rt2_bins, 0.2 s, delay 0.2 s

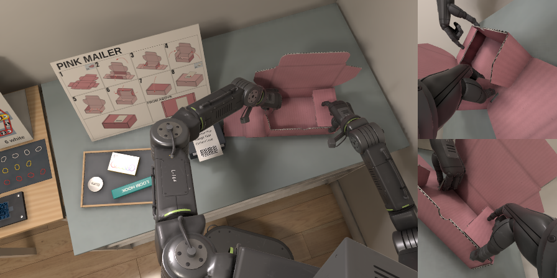R 590 -82 870, 16 8 -98, 87 45 18, 53, tips 14 -7 103, 13 80 106, 5 37 62, -8 34 56, -18 33 50. L 598 102 817, 23 3 -97, -23 97 -2, 0, tips 18 -38 103, 17 -47 106, 4 -43 104, -10 -38 101, -22 -40 91. Base. Camera 110 186 1888, 29 7 -95, 26 -97 0

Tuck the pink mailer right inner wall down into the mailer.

0 128 127 130 110 147 115 97 128 128 128 128 128 128 128 128 128 128 128 128 128 128 128 128 128 128 128 128 128 254 128 128 128 128 128 128 128 128 128 128 128 128 128 128 128 128 128 128
